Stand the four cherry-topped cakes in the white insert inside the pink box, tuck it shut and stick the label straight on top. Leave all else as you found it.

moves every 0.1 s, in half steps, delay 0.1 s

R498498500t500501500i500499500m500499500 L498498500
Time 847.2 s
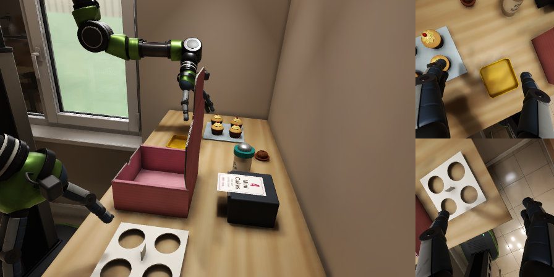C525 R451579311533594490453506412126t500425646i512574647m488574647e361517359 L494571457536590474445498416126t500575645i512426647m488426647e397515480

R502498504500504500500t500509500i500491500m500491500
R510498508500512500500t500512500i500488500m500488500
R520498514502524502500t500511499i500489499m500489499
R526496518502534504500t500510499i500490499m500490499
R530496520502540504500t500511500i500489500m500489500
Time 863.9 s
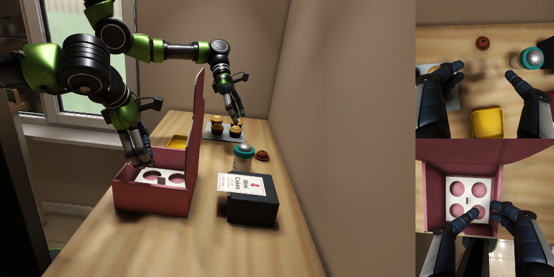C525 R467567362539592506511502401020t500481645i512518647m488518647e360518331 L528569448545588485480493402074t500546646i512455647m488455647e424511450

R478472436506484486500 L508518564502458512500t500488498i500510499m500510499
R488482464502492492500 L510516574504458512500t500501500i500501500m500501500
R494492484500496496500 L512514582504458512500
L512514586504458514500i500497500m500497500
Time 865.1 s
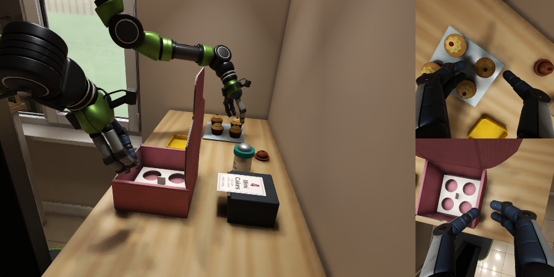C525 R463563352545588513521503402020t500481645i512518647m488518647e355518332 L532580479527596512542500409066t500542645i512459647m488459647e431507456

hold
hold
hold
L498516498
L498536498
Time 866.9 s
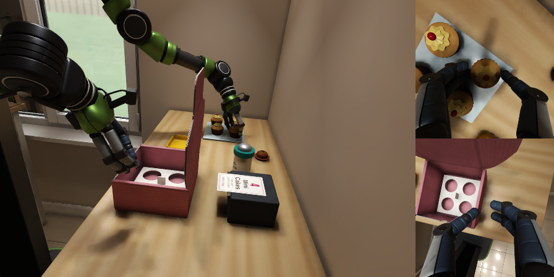C525 R464563352545588513521503402020t500481645i512518647m488518647e355518332 L532593479527596513543500410052t500535645i512466647m488466647e437504458

Lt500495500i500505500m500505500
Lt500501500i500505500m500501500
Lt500498500i500501500m500501500
Lt500496499i500502499m500503499
Lt500495499i500501499
Li500502499
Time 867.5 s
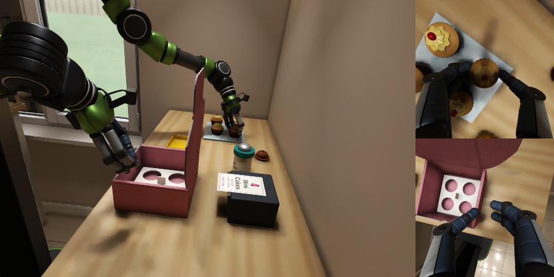C525 R464563352545588513521503402020t500481645i512518647m488518647e355518332 L532593479527596513543500410047t500532645i512468646m488468646e437504458

hold
hold
hold
hold
L500496498
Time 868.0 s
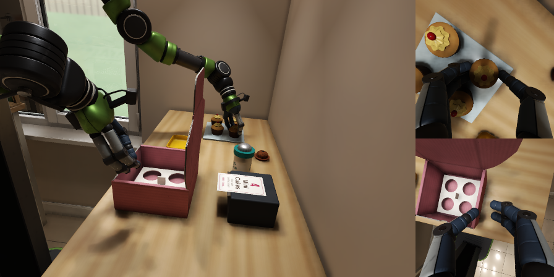C525 R464563352545588513521503402020t500481645i512518647m488518647e355518332 L532593479527596513543500410046t500532645i512469646m488468646e437504458

hold
hold
hold
L496472498
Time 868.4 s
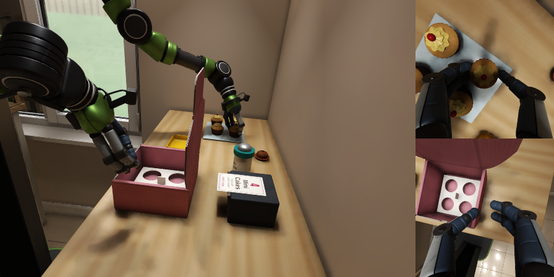C525 R464563352545588513521503402020t500481645i512518647m488518647e355518332 L532593479527596513543500410046t500532645i512469646m488468646e437503458

L494444496
L486418488500498500500
L474410478500496500500i500502500m500503500
L452416460500494500500
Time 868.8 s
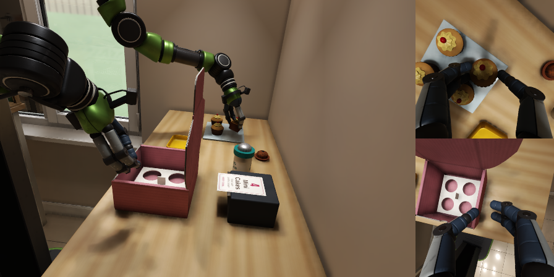C525 R464563352545588512521503402020t500481645i512518647m488518647e355518332 L530580477526596513544500410044t500531645i512471646m488468646e430508455

L432430442500494500500
L414450426500492500500t500498500i500501500m500503500
L402466416500492500500
L392480412500492500500i500501500m500504499
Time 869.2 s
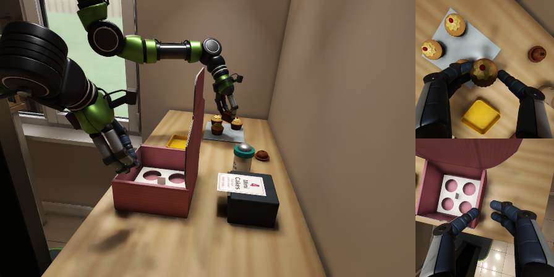C525 R463563352545588512521503402020t500481645i512518647m488518647e355518332 L518572466526596514547500412043t500531645i512471646m488469647e413515447

L390488410500492500500t500497500
L388492412500492500500i500501500
L388492412498490500500m500503500
L392490410498490500500i500501500
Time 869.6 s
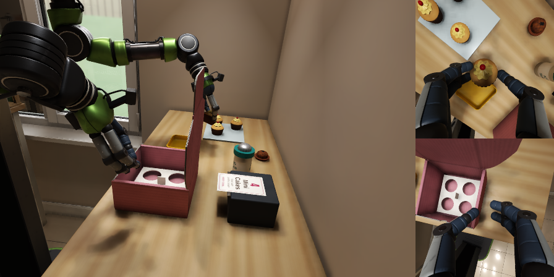C525 R463563352545588513521503402020t500481645i512518647m488518647e355518332 L499571451525595516552500414043t500530645i512472646m488469646e391518440

L398486404498490500500
L412484394500492500500
L430486384500492500500
L454488372500492500500i500501500m500505499
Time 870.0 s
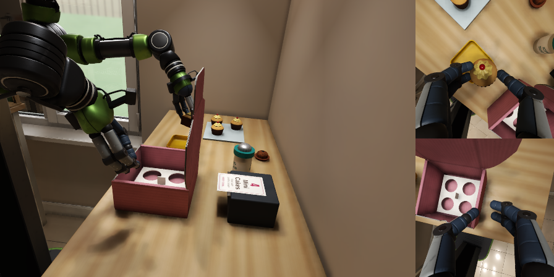C525 R463563352545588513521503402020t500481645i512518647m488518647e356518332 L483568433524595517557500418042t500530645i512472646m488469647e373517440

L474492366498492500500
L490494362498492500500
L500498362498492500500
L508506364498490500500
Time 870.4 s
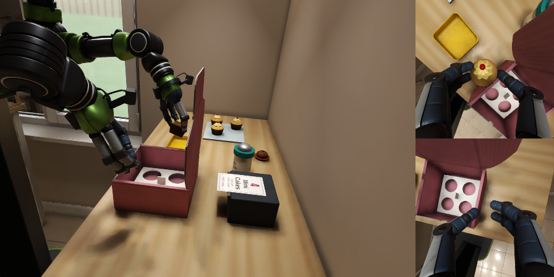C525 R463563352545588513521503402020t500481645i512518647m488518647e356518332 L480567410524595518561500421042t500530645i512472646m488470647e376517445

L512512374498490500500
L510520402498488500500
L506522434498490500500
L502518468498492500500
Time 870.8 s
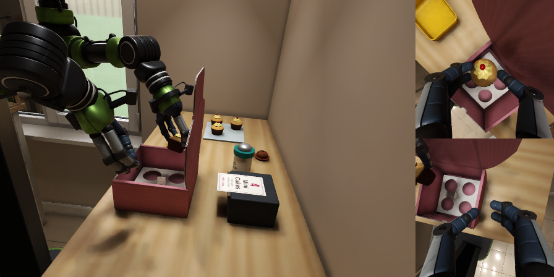C525 R464563352545588513521503402020t500481645i512518647m488518647e356518332 L482571391522596520566500425042t500530645i512473646m488470647e386518442

L500508488
hold
hold
hold
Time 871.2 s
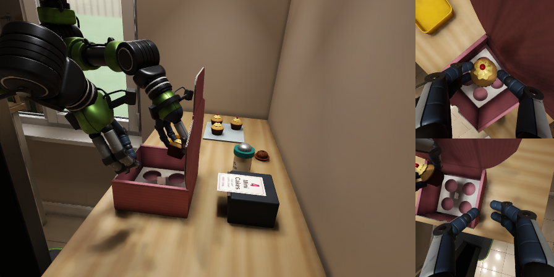C525 R463563352545588513521503402020t500481645i512518647m488518647e355518332 L483572390522596519567500426041t500530645i512473646m488470647e387518441

hold
hold
L498500502
R498498500
hold
L498500502
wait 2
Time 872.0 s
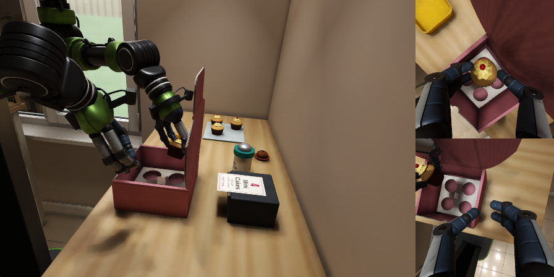C525 R463563352545588513521503402020t500481645i512518647m488518647e356518332 L483572390522596519567500426041t500530645i512473646m488470647e387518441

L498518502
L498538502
L498558502
L498566500
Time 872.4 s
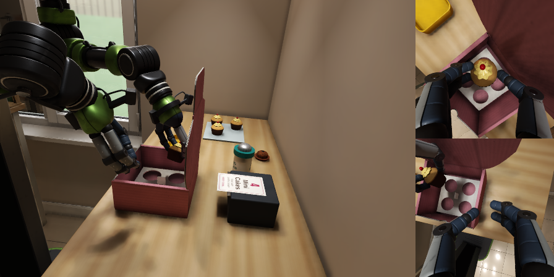C525 R463563352545588513521503402020t500481645i512518647m488518647e356518332 L483577391522596519567500426041t500530645i512473646m488470647e387518441

L498562500
L498552500500500500500
L498542500
L498536500
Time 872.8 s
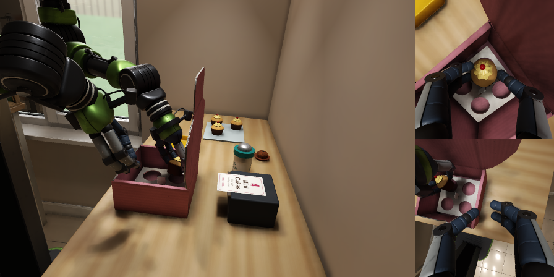C525 R464563352545588513521503402020t500481645i512518647m488518647e356518332 L483588390521596520567500426041t500530645i512473646m488470647e388518440

L498534500
L498528500i500501500m500502499
L498518500t500499500m500501500
L498508502t500501500i500499500m500499500
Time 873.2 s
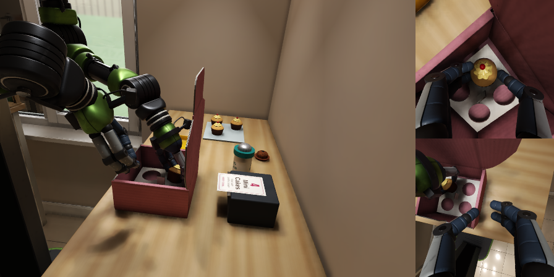C525 R463563352545588513521503402020t500481645i512518647m488518647e356518332 L483592390522596520567500426041t500530645i512473646m488470646e389518440

Lt500503500i500497500m500498500
Lt500504500i500496500m500497500
Lt500504500i500495500m500496500
Lt500505500i500494500m500496500
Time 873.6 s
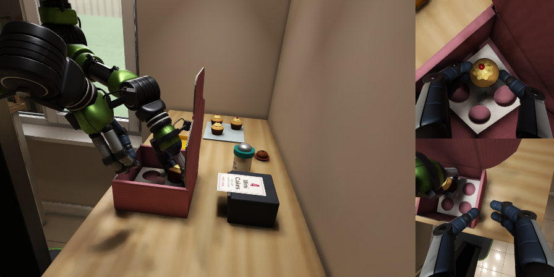C525 R463563352545588513521503402020t500481645i512518647m488518647e356518332 L483593391522596520567500426049t500534645i512469646m488467646e389518440

Lt500503500
Li500497501
hold
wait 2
L492496492508506506500
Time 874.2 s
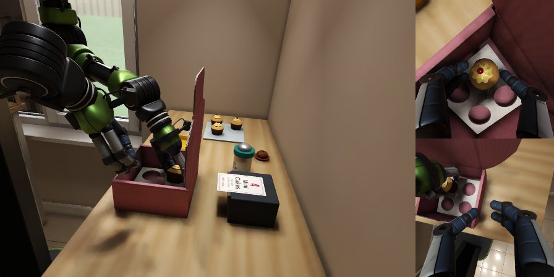C525 R463563352545588513521503402020t500481645i512518647m488518647e356518332 L483593391522596520567500426055t500537645i512464647m488464646e389518440

L484494486514512510500
L474492482516514512500
L466494486512512512500
L464496492508508508500
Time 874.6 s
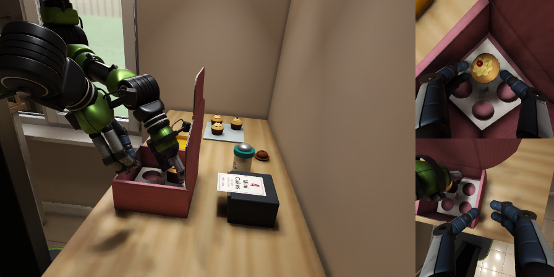C525 R464563352545588513521503402020t500481645i512518647m488518647e356518332 L479592388517595526562510422055t500537645i512464647m488464646e391518438

L464498498
L474500502
hold
hold
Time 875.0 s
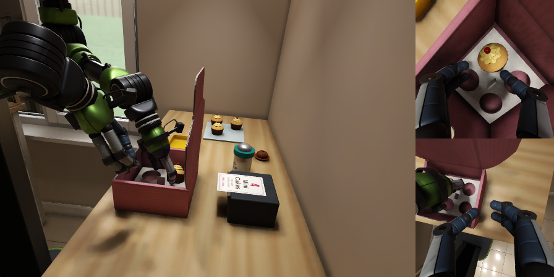C525 R463563352545588513521503402020t500481645i512518647m488518647e355518332 L474592388516595527560512421055t500537645i512464647m488464646e389518440

hold
hold
hold
L498500504
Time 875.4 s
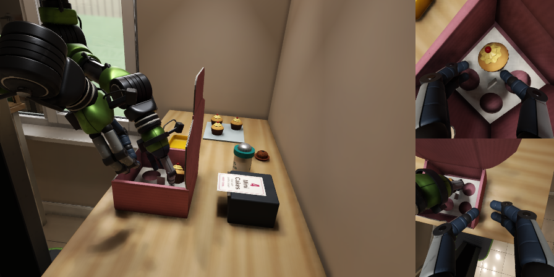C525 R464563352545588513521503402020t500481645i512518647m488518647e356518332 L475592388516595527560512421055t500537645i512464647m488464646e389518440

L498502508
L500502510
L500502510
L500504510
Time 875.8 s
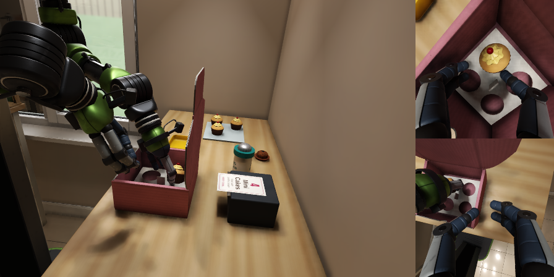C525 R463563352545588513521503402020t500481645i512518647m488518647e355518332 L475593389516595527560512421055t500537645i512464647m488464646e389518440

L500504510
hold
hold
L498496498
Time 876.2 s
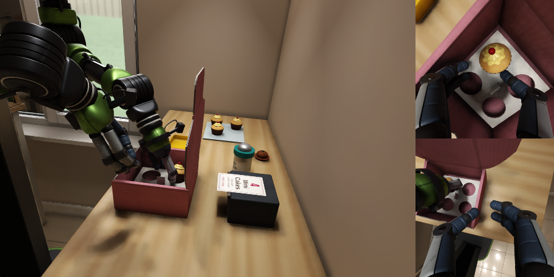C525 R463563352545588513521503402020t500481645i512518647m488518647e356518332 L475593390516595527560512421055t500537645i512464647m488464646e389518440

L496492492
L496490488
L496490488
L496492492
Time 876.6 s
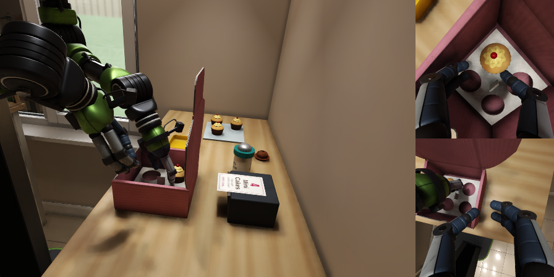C525 R463563352545588513521503402020t500481645i512518647m488518647e356518332 L475592389516595527560512421055t500537645i512464647m488464646e389518440

hold
hold
hold
L498474500
L500448500
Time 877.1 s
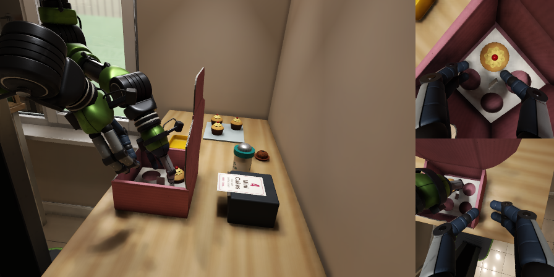C525 R463563352545588513521503402020t500481645i512518647m488518647e356518332 L474591388516595527560512421055t500537645i512464647m488464646e389518440

L500420502498498500500
L498410506496496500500t500504500i500496500m500496500
L496414520494490502500t500505500i500495500m500495500
L496428538490484502500
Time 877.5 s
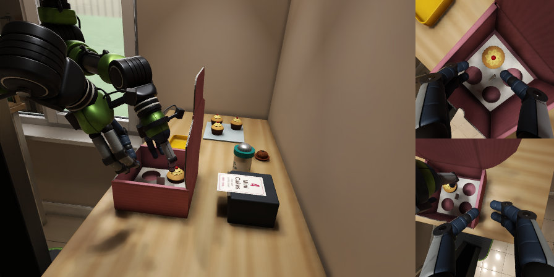C525 R463563352545588513521503402020t500481645i512518647m488518647e356518332 L475578389516595526561511422059t500539645i512462647m488462646e387518442

L498444568484476504500
L498458594480470504500
L500474616478466506500t500501500
L502486628476464506500
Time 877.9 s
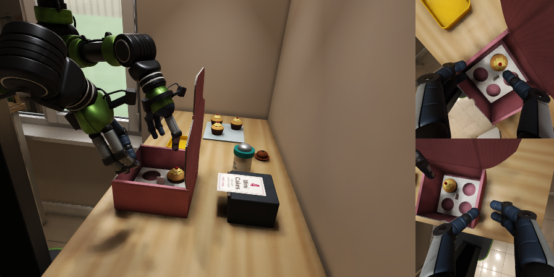C525 R463563352545588513521503402020t500481645i512518647m488518647e356518332 L474569400510598518572505430065t500541645i512460647m488460646e379518445

L510496634476464504500
L516502634476464504500
L526506632476464504500
L536506628476464506500
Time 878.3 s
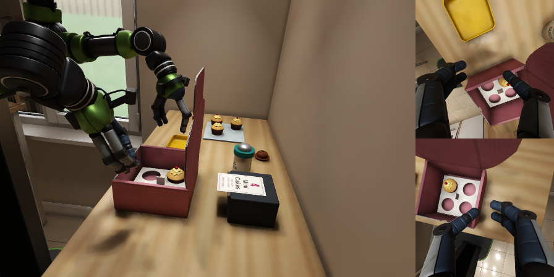C525 R463563352545588513521503402020t500481645i512518647m488518647e356518332 L477569425504600502586498449065t500542645i512459647m488460646e374517441

L548506626476464506500
L556506622476464506500
L564508618476464506500
L568508616476462504500
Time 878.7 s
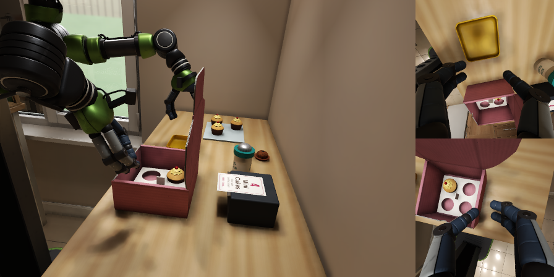C525 R464563352545588513521503402020t500481645i512518647m488518647e356518332 L486570446501599487595495470065t500542645i512459647m488460646e385518438

L574510612476462504500
L574510610476462504500
L576512608476464506500
L576516606478464506500
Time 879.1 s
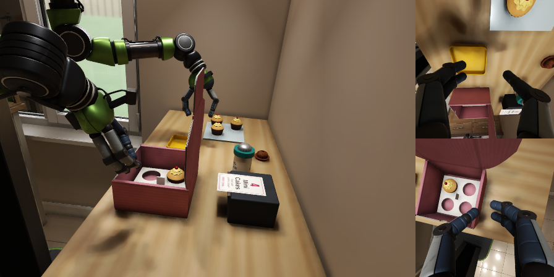C525 R464563352545588513521503402020t500481645i512518647m488518647e355518332 L498572463502597474599495490065t500542645i512459647m488460646e402517445

L574522600478466506500
L566528590480466504500
L550530566484472502500
L530530542488480502500
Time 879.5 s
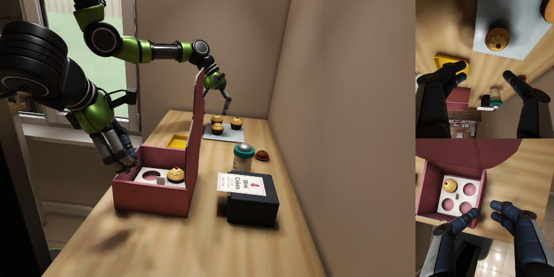C525 R464563352545588513521503402020t500481645i512518647m488518647e355518332 L512577481506592461599499513065t500542645i512459647m488460646e417513456

L514520520494488500500
hold
L498502500
hold
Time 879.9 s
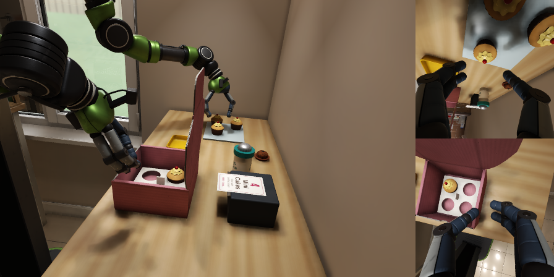C525 R464563352545588512521503402020t500481645i512518647m488518647e355518332 L514580483508591458598500518065t500542645i512459647m488460646e420511459

L498498498500500500500
L498502498
L498518498
L496540496
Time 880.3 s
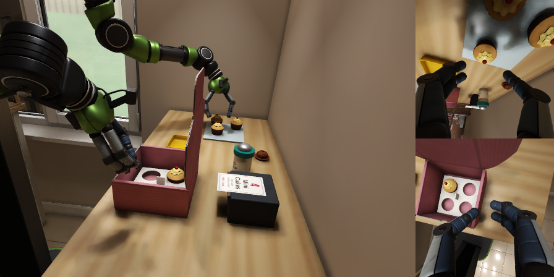C525 R464563352545588512521503402020t500481645i512518647m488518647e355518332 L514582483508591458598500518065t500542645i512459647m488460646e420511459

L496556496
L496562498
L498554498
L498544500
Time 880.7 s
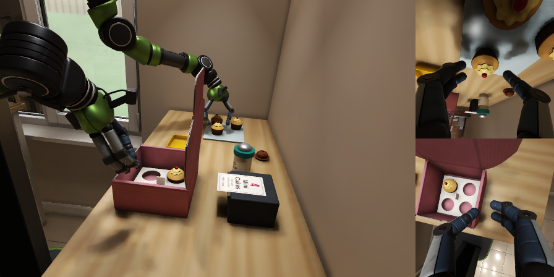C525 R464563352545588513521503402020t500481645i512518647m488518647e355518332 L514592483507590458598500518065t500542645i512459647m488460646e423510461

L498526500
hold
hold
Lt500496500i500504500m500504500
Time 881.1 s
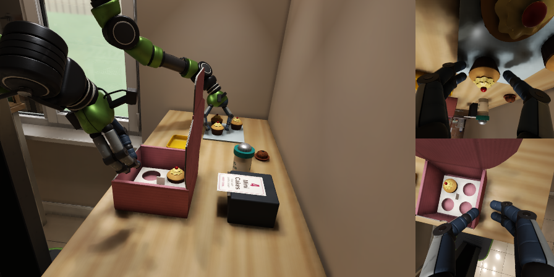C525 R464563352545588512521503402020t500481645i512518647m488518647e355518332 L514595483508591458598500518065t500542645i512459647m488460646e425509462

Lt500495500i500505500m500505500
Lt500495500i500505500m500505500
Lt500495500i500505500m500505500
Lt500495500i500505500m500505500
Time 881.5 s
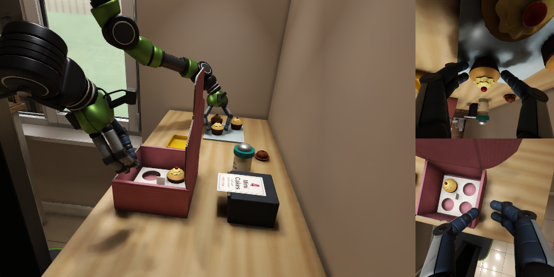C525 R464563352545588512521503402020t500481645i512518647m488518647e355518332 L514595483508591458598500518055t500537645i512465647m488465646e425509461

Lt500495500i500505500m500505500
Lt500495500i500505500m500505500
Lt500500499i500506500m500499500
Lt500501500i500506500m500499500
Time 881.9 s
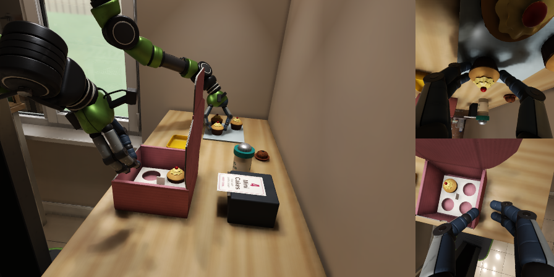C525 R464563352545588512521503402020t500481645i512518647m488518647e355518332 L514595483508591458598500518047t500533646i512470647m488467647e425509461

Lt500498500i500501500m500501500
Lt500494499i500501499m500504499
Lt500494499
Li500502499
Lt500497500
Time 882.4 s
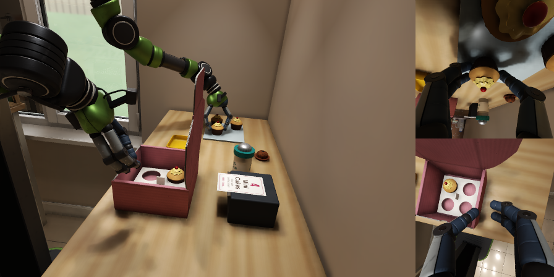C525 R464563352545588512521503402020t500481645i512518647m488518647e355518332 L514595483508591458598500518046t500532645i512470647m488468646e425509461

hold
hold
hold
hold
L498496496
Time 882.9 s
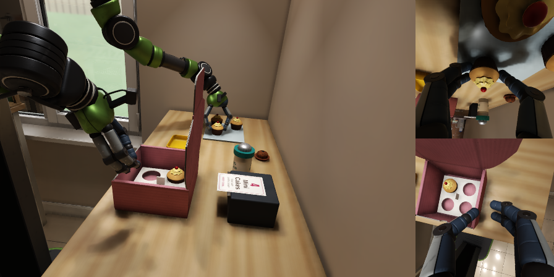C525 R464563352545588512521503402020t500481645i512518647m488518647e355518332 L514595483508591458598500518045t500532645i512471646m488468646e425509461

hold
hold
hold
L498476498
L496456496500502500500
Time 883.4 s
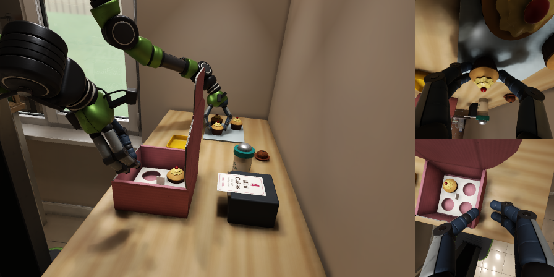C525 R464563352545588512521503402020t500481645i512518647m488518647e355518332 L514594483508591458598500518044t500531645i512471646m488468646e424509461

L490446486500506500500
L480448468500510500500
L464456440500518500500
L450460416500524500500
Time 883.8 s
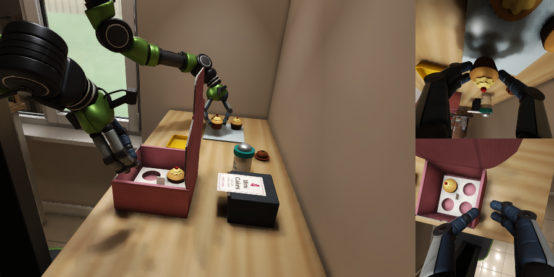C525 R464563352545588512521503402020t500481645i512518647m488518647e355518332 L511585478505591458599500513044t500531645i512471646m488469646e418512457

L436466398500528500500
L430470390500530500500
L424472388498532500500
L422472388498534500500
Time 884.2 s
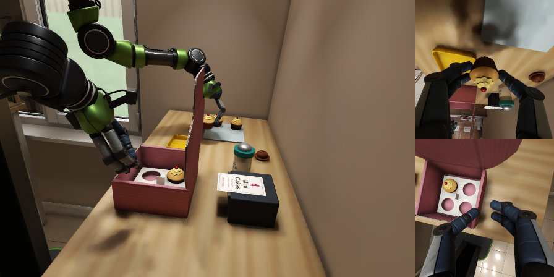C525 R463563352545588512521503402020t500481645i512518647m488518647e355518332 L498579458497591458600500493044t500531645i512471646m488469646e406517447

L420470392498534500500
L420468392498534500500
L422466392498536500500
L426466390498536502500
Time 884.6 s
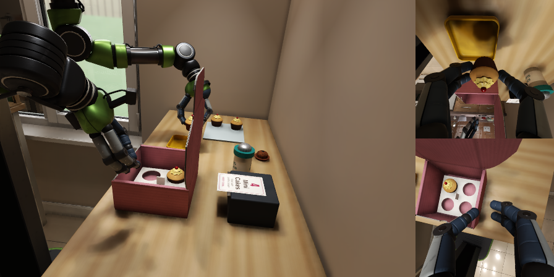C525 R464563352545588512521503402020t500481645i512518647m488518647e355518332 L486575442490591460597500475044t500531645i512471646m488469646e393518441

L434470384498536502500
L440474380498534502500
L448480374498532500500
L454482372498532500500
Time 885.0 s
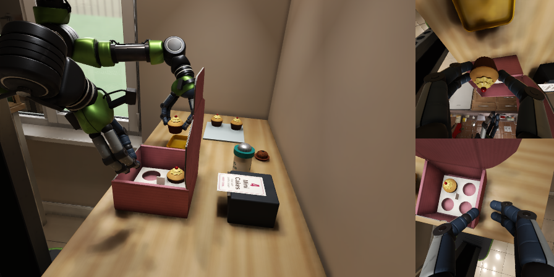C525 R463563352545588513521503402020t500481645i512518647m488518647e356518332 L474570419480591463588500453044t500531645i512471646m488469646e384518439

L460486370498530500500
L464488368498530500500
L468494366498530500500
L472496366498530500500
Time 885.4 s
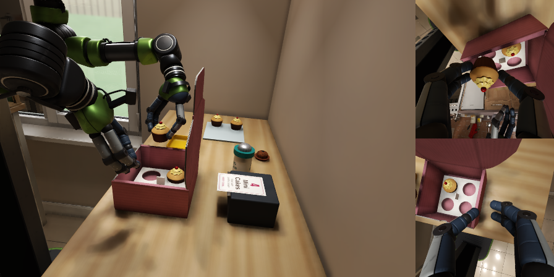C525 R464563352545588513521503402020t500481645i512518647m488518647e356518332 L468568396474591467578500438044t500531645i512471646m488469646e383518441

L474502370498530500500
L478508380498528500500
L484516406498524500500
L490522436498518500500
